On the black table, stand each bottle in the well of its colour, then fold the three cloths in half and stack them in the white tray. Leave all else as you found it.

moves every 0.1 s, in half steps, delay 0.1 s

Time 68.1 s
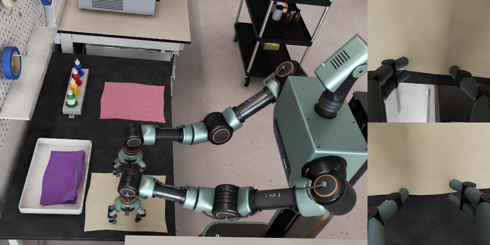C547 R489814461498600501400498496063t500459646i512540647m488540646e570754479 L491814413498600500600502504064t500541646i512461647m488460647e573755401

R505524497500500498500 L505524505500500498500
R504518499 L505518503
R502508501 L502508500
hold
hold
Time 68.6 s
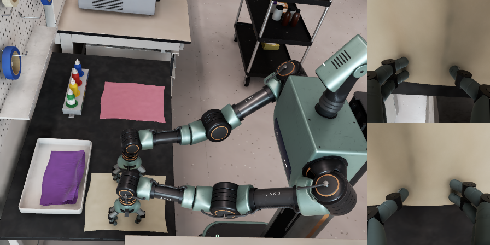C547 R490819460499600500400499496064t500459645i512540647m488540646e567751479 L492819414499600500600501504064t500541646i512461646m488461647e571752401

hold
R504502501t500508500i500492500m500492500 Lt500492500i500508500m500508500
R506502501t500512500i500488500m500488500 L506502499t500488500i500512500m500512500
Rt500512500i500488500m500488500 Lt500488500i500512500m500512500
Rt500499500i500488500m500488500 L506504501t500487500i500512500m500512500
Ri500487500m500488500 Lt500487500i500512500m500513500
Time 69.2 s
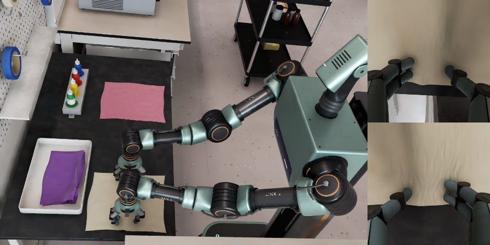C547 R490818460499600500400499496047t500466646i512530647m488529647e567751479 L492818414499600500600501504046t500533646i512471647m488468647e571752401

Ri500487500m500488500 L504504499t500487499i500512500m500513499
Ri500487500m500488500 Lt500486499i500512500m500514499
R506504501500500500500t500506499i500496498m500499499 Lt500487499i500506500m500514499
Rt500514498i500492497m500496498 Lt500493500i500506500m500506500
Rt500520496i500487495m500493496 Lt500494500
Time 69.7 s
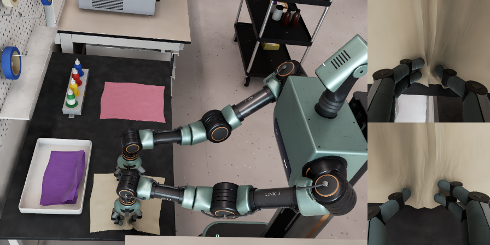C547 R489818460498600500400498497038t500464645i512522647m488516646e568751479 L492818414498600500600502504015t500516646i512486647m488482647e571752401

Rt500519496i500488496m500491497 Lt500494498i500506498m500507498
Rt500515496i500490497m500491497 Lt500488495i500510496m500512496
Rt500509498i500492499m500492499 Lt500487493i500511495m500515495
R504498501t500506499i500493499m500493499 Lt500492496i500508497m500510497
Rt500505499i500494499m500494499 Lt500494497i500506498
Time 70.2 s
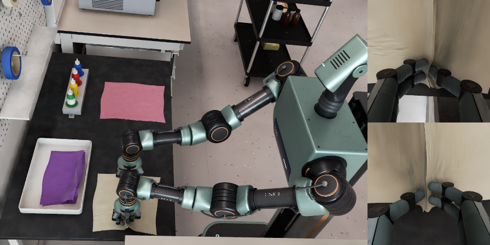C547 R490819460499600500400499496002t500486641i512506643m488505643e568752479 L492819414499600500600501504000t500508643i512491645m488491644e571753401

Rt500505499i500494499m500494499 Lt500496499m500502500
Rt500506499m500494499 Lt500497499i500505499m500501500
Ri500495499
Rt500507498i500494498m500493498 Lt500498499i500504499m500500501
R504498501t500508497m500492497 Lt500499500i500503500m500499501
Ri500494498
Rt500507497m500493497 Lt500500501i500502500m500498500
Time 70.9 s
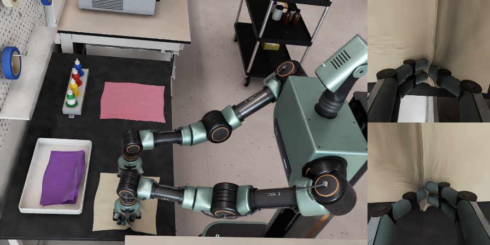C547 R490819460499600500400499496000t500487642i512503644m488503644e568752479 L492819414499600500600501504000t500509644i512491646m488492645e571753401

Rt500506498i500495498m500493498
Rm500494498 Lm500498501
Rt500505498i500496498 Lt500501500i500501500
R504492501t500505499i500497499m500495498 L504494499t500498499i500503499m500501500
R504478501t500504499m500495499 L504480499t500495498i500506499m500503499
R502462500 L504462499t500493497i500507498m500505498
R502452500 L504452499
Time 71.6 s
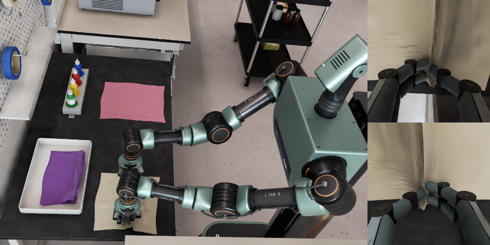C547 R490816460499600500400499496000t500487643i512503644m488503645e569753479 L492816414499600500600501504000t500508644i512493646m488491645e571753401

R504452501i500497499 L504452499i500506498m500504499
R502456501 L502456500
R502468501t500504499 L502466500
R502482500
hold
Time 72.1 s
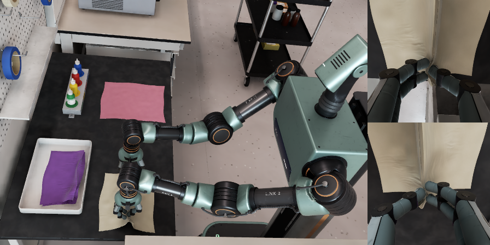C547 R490806460499600500400499496000t500487644i512502645m488502645e569753478 L492806414499600500600501504000t500508644i512493646m488493645e572753402

hold
R502498501
hold
hold
L504496499
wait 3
R502484501495500505500 L504484499506500507500
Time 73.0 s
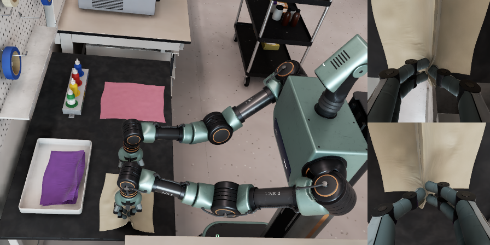C547 R490806460499600500400499496000t500487644i512502645m488502646e569752478 L492806414499600500600501504000t500508644i512493646m488493645e572753403

R502466501490500511500 L504468499509500512500
R505450503486502518500 L503450497513500520500
R503438503481502523500 L501438498516500523500
R500436502479502524500 L501436498516500525500t500494498
R497436503479502524500 L498436499516500525500
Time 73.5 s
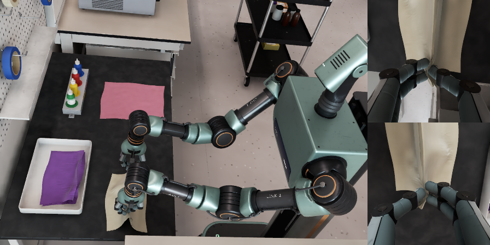C547 R490797460487599490401487498000t500487644i512502645m488502646e574759478 L492797414486599509599513504000t500508644i512493646m488493645e577759402

R492438502481504523500 L491440498516498525500t500494497i500506497
R488442501483504525500 L485442497515498527500t500493497i500507497m500504498
R482446500486504528500 L481446496513496528500
R477448499488506528500 L477450497511496528500
R473450500490506527500 L473452500509494529500
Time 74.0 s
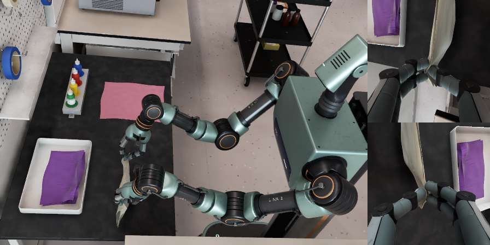C547 R486781460465590475407465505000t500487644i512502645m488502646e579763480 L488781414463590521593536509000t500507644i512493646m488492645e582763401

R471454501490506527500i500497499 L473454500509494529500
R478462501491504523500 L477462499508496523500
R486472501494504516500i500497499 L483474498506496515500
R492484500496502509500t500504499m500495498 L492486500502498510500
L500494500501500504500
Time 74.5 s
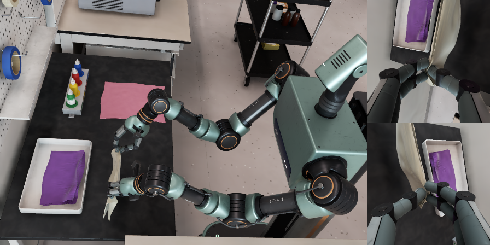C547 R479771460446579471416447513000t500487644i512502645m488502646e580765481 L481771414444579525583553517000t500507644i512493646m488492645e583765400

hold
Rt500505498i500496499
Rm500494498 L502498500
B504498500
B514493500
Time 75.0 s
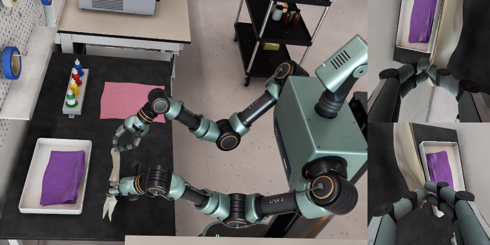C547 R479770460445578470417446513000t500487644i512502645m488502646e580765481 L481771414443578526582555517000t500507644i512493646m488492645e583765400

B528487500
Rt500506498 B541481499
B550476499
B556473499
Ri500496498m500494497 B556473500
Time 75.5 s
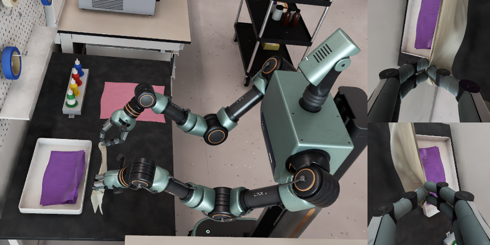C547 R463770467444578471417446513000t500487644i512501645m488502646e564765488 L465771420443578526582555517000t500507644i512493646m488492645e567765407

R510492500 B555474499
B547477499
B539481499
B528487500
B516493500
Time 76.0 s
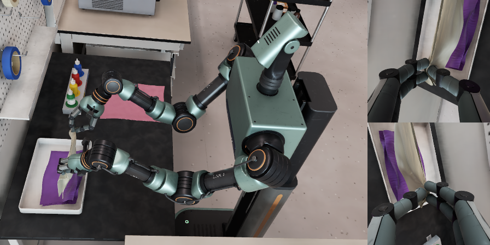C547 R435771480445578470417446514000t500487644i512501645m488502646e537765500 L437771433443578526582555516000t500507644i512493646m488492645e540765419

hold
hold
hold
hold
hold
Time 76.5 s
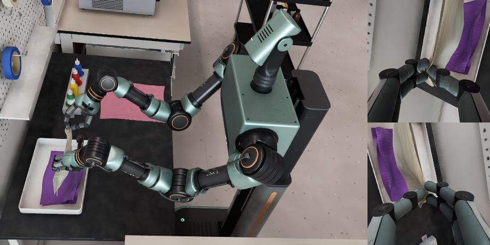C547 R433770481444578471417446514000t500487644i512501645m488502646e533765501 L434770434443578526582555516000t500507644i512493646m488492645e536765421

hold
hold
hold
hold
hold
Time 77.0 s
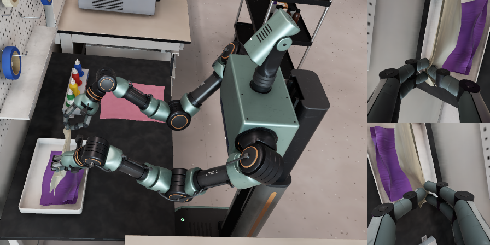C547 R432770481445578470417446514000t500487644i512501645m488502646e533765502 L433771435443578526582555516000t500507644i512493646m488492645e536765421

hold
hold
hold
hold
R482500500507500503500 L482500500495500503500
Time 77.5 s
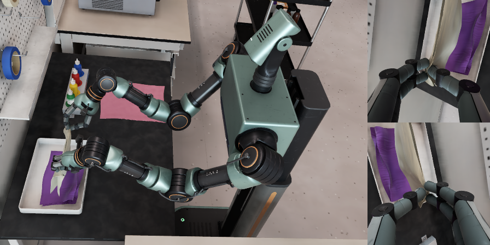C547 R432770481445578470417446514000t500487644i512501645m488502646e533765502 L433771435443578526582555516000t500507644i512493646m488492645e536765421

R459502500514500507500 L459502501487498505500
R434506499521500511500 L435506503480498509500
R419510499526500512500 L421510504474498510500
R414514500528500514500 L415516506472496513500
R419520499526502514500 L421522504476496512500
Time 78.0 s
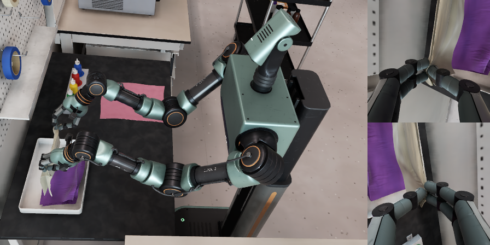C547 R419772481440578481421440506000t500487644i512501645m488502646e527759500 L421773435439578515579561509000t500507644i512493646m488492645e530759423

R442540499517502512500 L443542501484498510500
R469558499507500511500 L469558499494500510500
R503562503496500507500 L506562499506500507500
R532550503488500503500 L533550498517498504500
R550538504485500499500 L549538499523500501500
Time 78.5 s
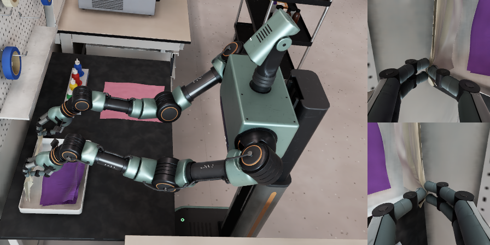C547 R406784481433573490426432499000t500487644i512501645m488502646e523755501 L408785435433574506574567504000t500507644i512493646m488492645e526755423

R554532504483500498500 L555532499523500501500
R554532504481500498500 L556532501523500501500
R552534504481500498500 L554536502522500499500
R550536504481500498500 L549536501522500499500
R550538502479500497500 L549538499524500498500
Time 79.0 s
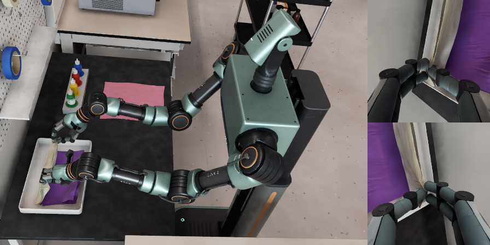C547 R419793482433572479426434509000t500487644i512501645m488502646e536767503 L421794436432571520573565518000t500507644i512493646m488492645e539768420

R550540502477498497500 L549540499525502500500
R548542503479498499500 L547542499523502501500
R542536502484500500500 L541536500516500500500
R535532502487500499500 L535530502510500500500
R519516502 L521516501506500499500
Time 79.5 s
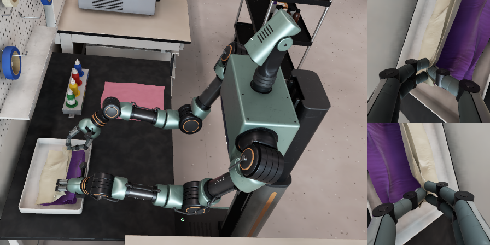C547 R431804482435568466425438521000t500487644i512501645m488502646e548775508 L433805436433566534574560530000t500507644i512493646m488492645e551776416

R509506502498500499500 L508506500
hold
hold
hold
hold
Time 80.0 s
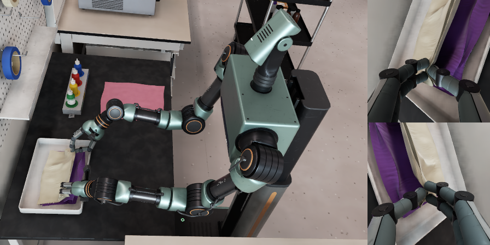C547 R433806483435567464424439523000t500487644i512501645m488502646e550777509 L435807436433565536574559532000t500507644i512493646m488492645e554777415

Rt500505498i500498499m500496498 Lt500496498i500505498m500503499
Rt500499500i500506501m500505500 Lt500503499i500498499m500497500
Rt500494501i500515501m500514500 Lt500511501i500490500m500490501
Rt500492501i500517501m500517500 Lt500513501i500487500m500488501
Rt500493501 Li500489501
Rm500507501
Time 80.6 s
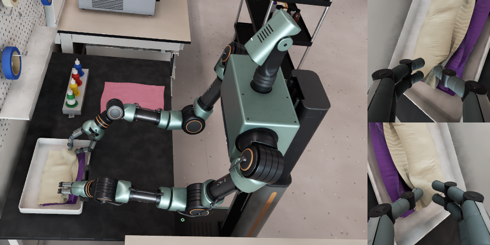C547 R433806483435567464424439523017t500481645i512515646m488515646e550777509 L435807436433565536574559532018t500518645i512484646m488483646e554777415

Ri500503500
hold
R507488503 L508488498
R518468508 L520468491
R526452514503498495500 L527454485495502495500
R527450518507498488500 L528450479489504488500
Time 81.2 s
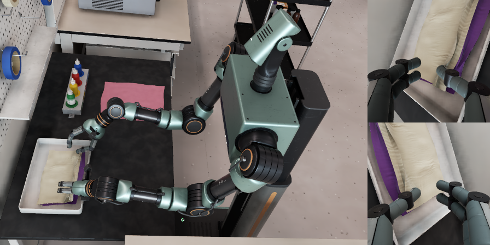C547 R434804483435567464424439523024t500479645i512520647m488520647e551777509 L437805435433565536574559532024t500521645i512480647m488480646e555778415

R521458520514496482500 L522456478483504481500
R512474516520496479500 L512474483480504478500
R507484511522496478500 L505482486480504476500
R507484511520496479500 L505484486480504476500
R509486512520496479500 L506482484480504478500
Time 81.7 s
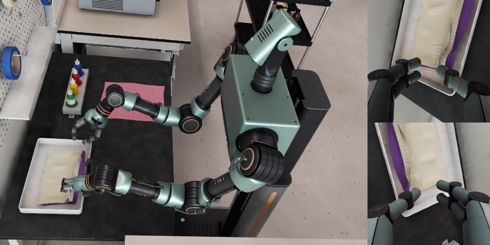C547 R439795488447580472415449513024t500479645i512520646m488520647e545774507 L441796430446579528584550521024t500521645i512480647m488480646e549775416

R509484510519496477500 L509482486480504478500
R508486508519498477500 L507484486480504476500
R507486511518498479500 L505486486480504476500
R507486511520496479500 L505484486480504476500
R507486511520496479500 L507484486480504478500
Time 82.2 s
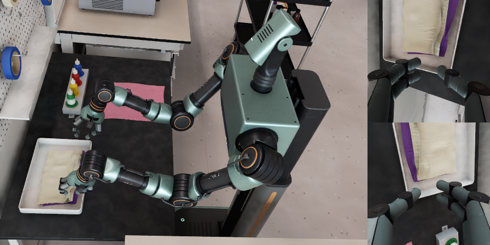C547 R441793491465593486406465503024t500479645i512520647m488520647e536768504 L443793426465592514593534510024t500521645i512480647m488480646e538768418

R506486509516496482500 L507484488483504481500
R506488507513498485500 L506488490486502485500
R505492503508498490500 L505492495491502490500
hold
R502498501
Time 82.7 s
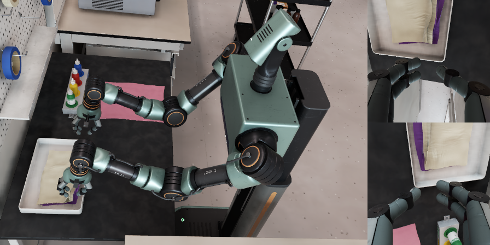C547 R442790493480598497402480496024t500479645i512520647m488520647e529761502 L444790423480598502598520504024t500521645i512480647m488480646e531761419

hold
hold
B499498500
B497493500
B494485500
B491476500
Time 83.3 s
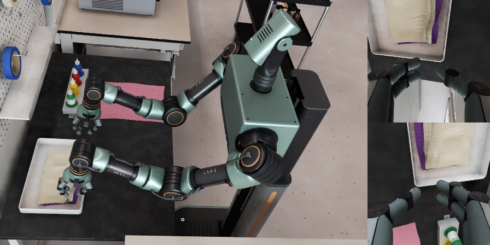C547 R443790494480598498402480496024t500479645i512520647m488520647e529761504 L445791424480598502598520504024t500521645i512480647m488480646e531761420

B487467499
B484460499
B481453499
B479448500
B477443500
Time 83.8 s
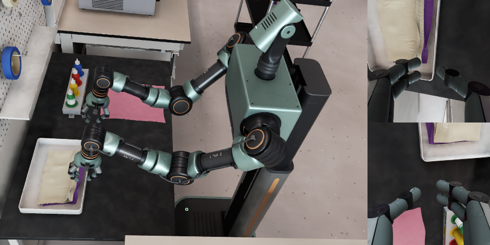C547 R449790513480598498402480496024t500479645i512520647m488520647e535761522 L451790442480598502598520503024t500521645i512480647m488480646e538761439

B475438499
B474436499
B473433499
B474434499
B473432499
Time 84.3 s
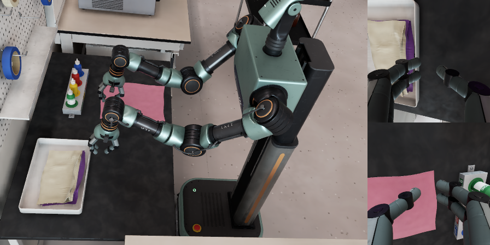C547 R462790546480598497402480496024t500479645i512520647m488520647e547761554 L463790475480598502598520503024t500521645i512480647m488480646e550761471

B474434499
B474435499
B476441499
B477444500
B479449500
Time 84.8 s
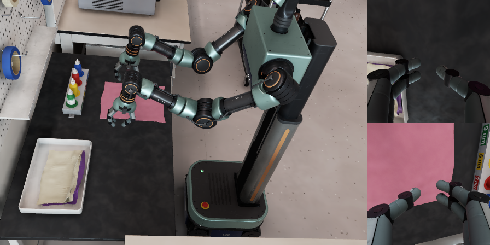C547 R474790581480598497402480497024t500479645i512520647m488520647e560761589 L476790511480598501598520503024t500521645i512480647m488480646e562761506

B482455500
B485462499
B488469499
B491477500
B494486500
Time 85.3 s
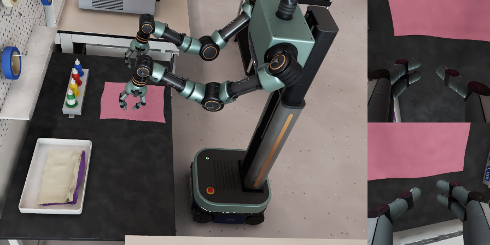C547 R483790604480598497402480497024t500479645i512520647m488520647e569761613 L484790534480598501598520502024t500521645i512480647m488480646e571761529

hold
hold
hold
hold
hold
